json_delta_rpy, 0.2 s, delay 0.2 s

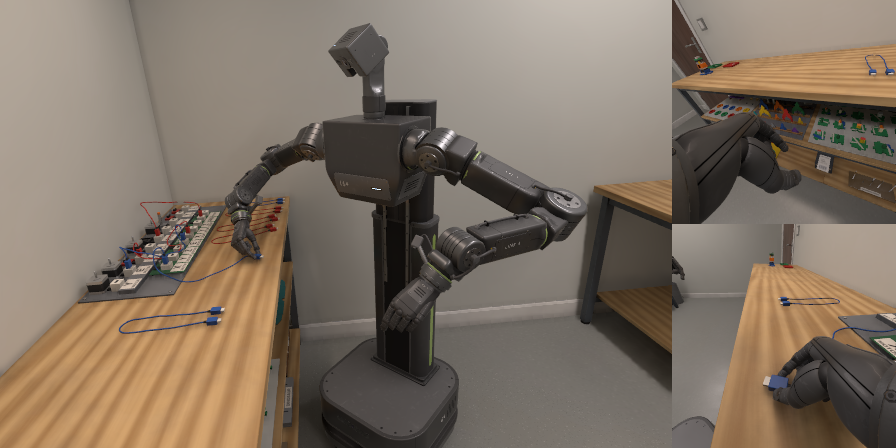R 331 -260 19, -20 56 -80, 96 26 -5, 5, tips 8 29 105, 13 54 106, 6 37 55, -9 36 49, -18 34 45. L 425 298 50, -1 -48 -88, -100 0 1, 17, tips 12 -19 104, 13 -60 105, 5 -36 62, -8 -34 56, -18 -33 50. Base. Camera 993 679 526, -69 -63 -36, -65 76 -6

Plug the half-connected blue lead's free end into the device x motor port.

{"right": {"grip": 0.00}}
